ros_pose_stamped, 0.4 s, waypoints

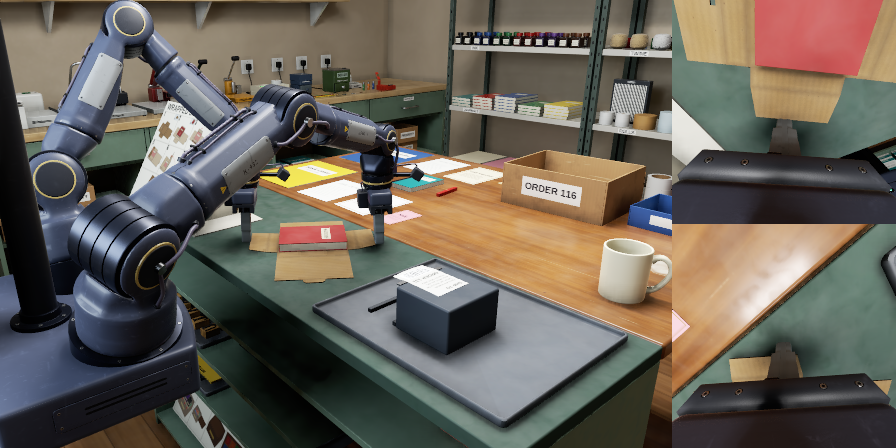R 657 -39 16, 3 -2 -100, -56 -83 0, 0. L 434 164 16, -3 2 -100, -55 -83 0, 0. Base. Camera -141 -934 481, 57 75 -34, 79 -61 -2
right_pose: {position: {x: 0.6572, y: -0.0394, z: 0.0164}, orientation: {x: 0.957, y: -0.290, z: 0.017, w: 0.006}}
right_gripper: {position: 0.0000}
left_pose: {position: {x: 0.4336, y: 0.1642, z: 0.0160}, orientation: {x: -0.957, y: 0.289, z: 0.016, w: 0.005}}
left_gripper: {position: 0.0000}
base: {forward: 0.0000, left: 0.0000, turn_left: 0.000}

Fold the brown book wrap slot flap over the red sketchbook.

right_pose: {position: {x: 0.6501, y: -0.0334, z: 0.0394}, orientation: {x: 0.957, y: -0.290, z: 0.000, w: 0.001}}
left_pose: {position: {x: 0.4407, y: 0.1588, z: 0.0396}, orientation: {x: -0.957, y: 0.289, z: -0.002, w: 0.001}}
left_gripper: {position: 0.0003}
